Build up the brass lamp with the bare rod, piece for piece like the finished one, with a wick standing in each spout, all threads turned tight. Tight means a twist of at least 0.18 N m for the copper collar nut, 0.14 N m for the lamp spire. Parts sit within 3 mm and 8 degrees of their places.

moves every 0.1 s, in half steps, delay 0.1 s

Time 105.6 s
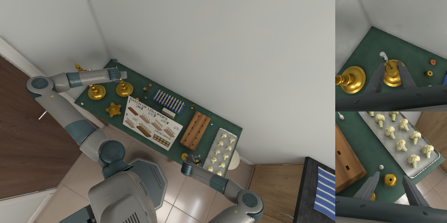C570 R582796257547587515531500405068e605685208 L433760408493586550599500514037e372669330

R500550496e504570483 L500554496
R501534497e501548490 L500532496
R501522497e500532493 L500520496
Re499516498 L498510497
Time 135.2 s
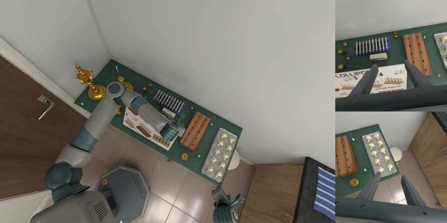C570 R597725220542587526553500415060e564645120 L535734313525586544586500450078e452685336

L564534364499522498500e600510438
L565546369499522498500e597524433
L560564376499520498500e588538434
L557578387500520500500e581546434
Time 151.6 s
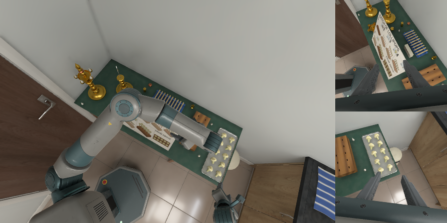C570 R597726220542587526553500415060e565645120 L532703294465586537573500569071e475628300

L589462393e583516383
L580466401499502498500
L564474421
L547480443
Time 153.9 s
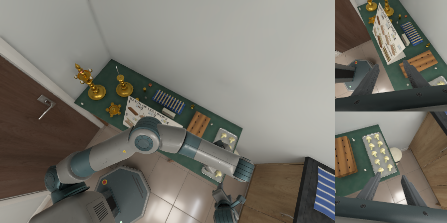C570 R597723220542587526553500415060e565644120 L551694272466586537573500568071e493629273

R496428500e499440503 L496428500e506448494
R497432502e500442504 L496432500e506448494
R498436501e500444504 L497438502e507450496
R498444501e503448505 L497444502e507452496
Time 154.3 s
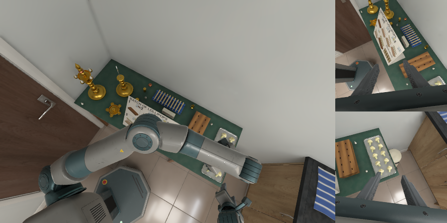C570 R597713220542587526553500415060e564635119 L551683272466586537573500568071e492620273

R498452501e503452505 L497452502e508454498
R496468500e506466506 Le509468499
Re504482507 L496484500
hold
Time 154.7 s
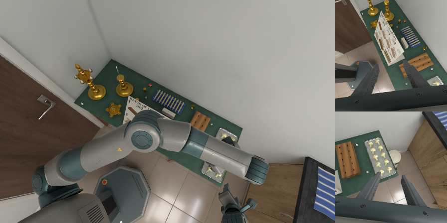C570 R597706220542587526553500415060e564627120 L551676272466586537573500568071e492612273

hold
hold
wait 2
B501501504
B503503511
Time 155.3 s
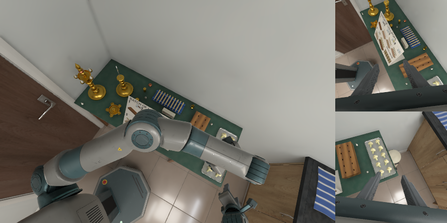C570 R597706220542587526553500415060e565626120 L551676272466586537573500568071e493611273

B505505521
B508507530
B510510539
B512512547
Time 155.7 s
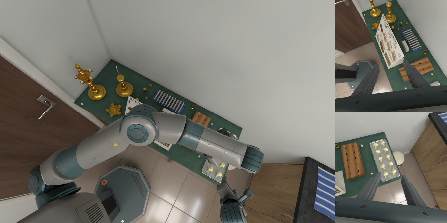C570 R595706231540587529557500418060e568626131 L547676281464586535569500572071e488611280

R497498502 B514514555
B516515562
B517517568
B518519573
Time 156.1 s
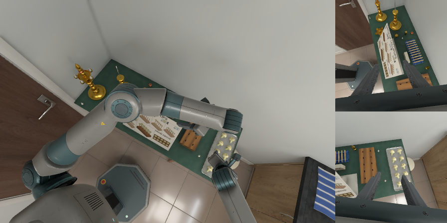C570 R587706266536587535569500428060e576626162 L531676308459586529557500582071e473611297

B519520577
B520521581
B520521584
B521522585
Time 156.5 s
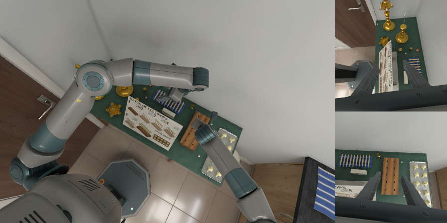C570 R566706311527587541583500445060e578626207 L502676340453586519538500593071e448611316

B521522585
B520522584
B520521583
B519520580
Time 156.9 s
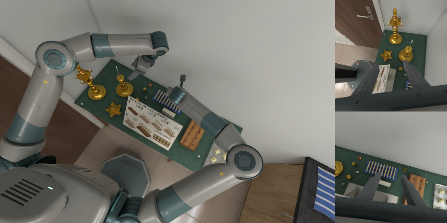C570 R531706355516587547594500467060e569626257 L462676368450586507514500599071e416611331

B519519576
B517518571
B516516565
B514515558
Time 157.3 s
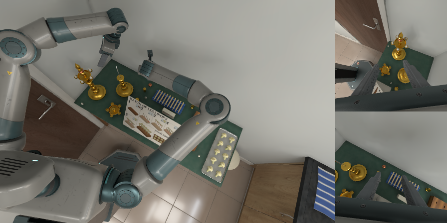C570 R491706386505587549599500489060e550626299 L422676383450587496492500600071e384611337

B513513551
B511511544
B509508535
B507506526
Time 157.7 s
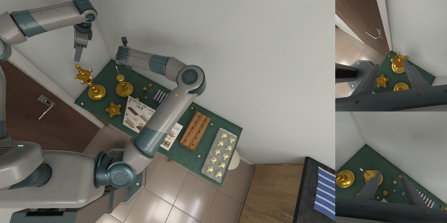C570 R460706402498587549600500504060e532626325 L392676388451587488476500597071e362611337

B505504517
hold
hold
hold
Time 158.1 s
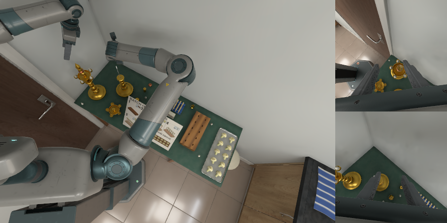C570 R449706407495587549600500510060e524626333 L381676389452587486471500596071e355611336

hold
hold
hold
hold
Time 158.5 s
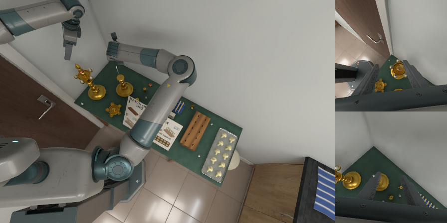C570 R450706406495587549600500510060e525626333 L382676389452586486471500596071e355611336

hold
hold
hold
hold
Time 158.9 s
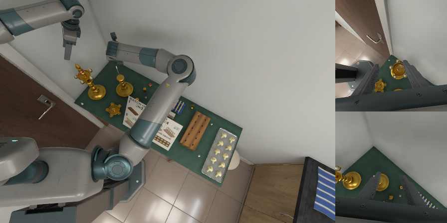C570 R449706407495587549600500510060e525626333 L382676389452586486471500596071e355611336

hold
hold
R501510497500500500487 L484494493
R508524498500498500500 L468486489
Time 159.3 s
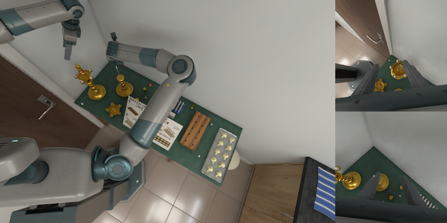C570 R449706407495587549600500510059e525626333 L382676389452586486471500596071e355611336

R520556497500496500500 L435470482
R530586496502494499500 L408458477e434452470
R539614495502492499500 L407458475e437450466
R545628496502490499500 L424466479e452460471
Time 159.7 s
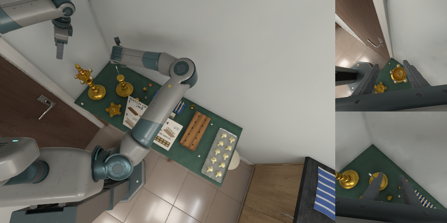C570 R453715407494587549599500512047e527630334 L372672387452586486471500596071e348607334

R549636496500488500500 L453478484
R550642497500488500500
R550644497500488500500
R550642497500486500500e535608492
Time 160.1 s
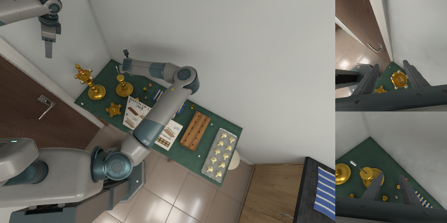C570 R460737407491587549598500518047e532642334 L365669385452587486471500596071e341601330

R549640496500486500500e530606491
R549640496503488501500e528602488
R549640496503488501500e516588492
R549640496503488501500
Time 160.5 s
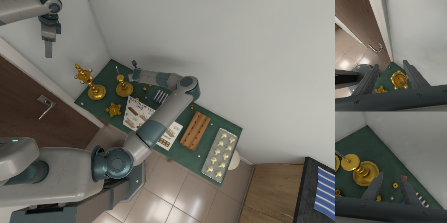C570 R468759407488587548597500524047e538658332 L365669385452586486471500596071e341601330

R543638497500488500500
R537632496500490500500e502598492
R524608497
R513578494
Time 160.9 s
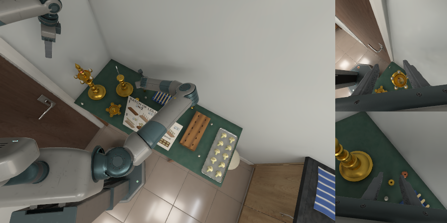C570 R475781407485587547595500530047e539671331 L365669385452586486471500596071e341601330

R505544497
hold
hold
hold
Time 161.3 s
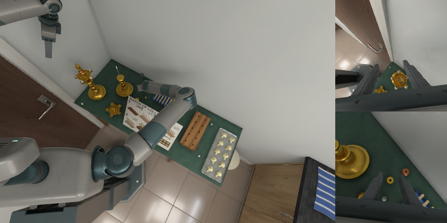C570 R476789407484587547595500531047e539679330 L365669385452586486471500596071e341601330

hold
hold
R498508497
R498522497
R498546497
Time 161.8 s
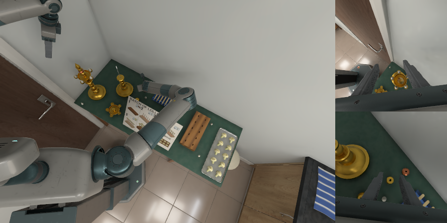C570 R476790407484587547595500531047e539680330 L365669385452586486471500596071e341601330

R496564498
R498566497
R499554498
R499536498
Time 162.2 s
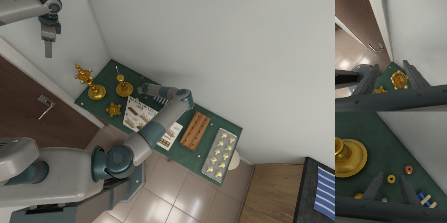C570 R476799407484587547595500531047e537686331 L365669385452586486471500596071e341601330

R499522498
hold
R498504497
hold
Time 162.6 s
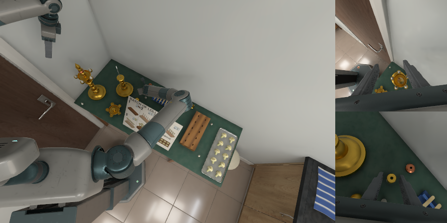C570 R476803407484587547595500531047e535689331 L365669385452586486471500596071e341601330

R498498497502500499460
R499498498502500499460
R499498498500500500467
hold
